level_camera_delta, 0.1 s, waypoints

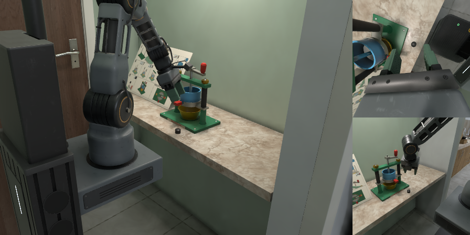R 13 417 1177, 43 90 -8, -33 7 -94, 54. Base. Camera 591, 1 40 92, 100 -2 0

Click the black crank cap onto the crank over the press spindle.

R506559506491474479500 B500500500
